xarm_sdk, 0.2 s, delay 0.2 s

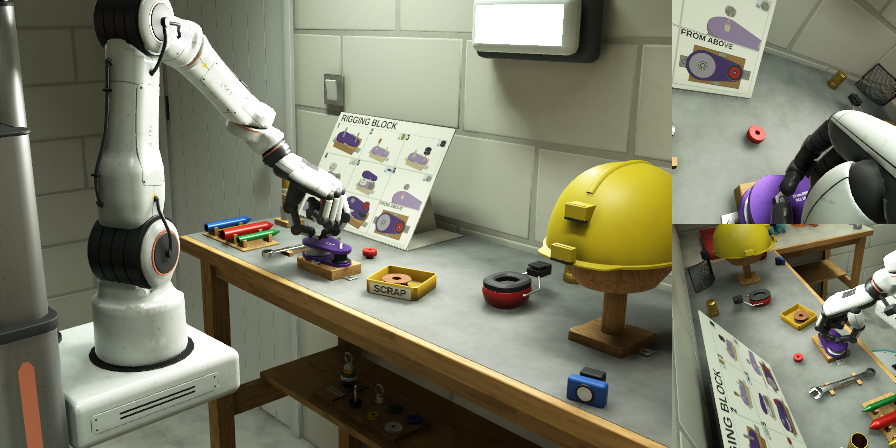R 536 101 62, 0 1 -100, 70 -71 0, 2, tips 25 50 154, 26 82 157, 9 64 89, -14 60 80, -31 60 72. Base. Camera -511 -1127 533, 64 72 -26, 74 -67 -1
arm.set_servo_cartesian([535.5, 100.7, 61.9, -179.7, -0.6, 44.8])
arm.set_gripper_position(11)
arm.move_thumb(24.6, 49.8, 154.0)
arm.move_index(25.9, 82.0, 156.8)
arm.move_middle(9.3, 63.6, 89.4)
arm.move_ring(-14.4, 60.3, 79.6)
arm.move_little(-31.2, 59.8, 72.0)
base.move(0.0, 0.0, 0.0)

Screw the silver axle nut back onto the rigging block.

arm.set_servo_cartesian([535.8, 102.9, 60.7, -180.0, 0.3, -3.2])
arm.set_gripper_position(0)
arm.move_thumb(25.5, 56.5, 151.1)
arm.move_index(27.3, 74.0, 152.7)
arm.move_middle(9.4, 63.6, 89.3)
arm.move_ring(-14.3, 59.9, 79.8)
arm.move_little(-30.4, 59.4, 72.4)
base.move(-0.1, -0.1, 0.0)
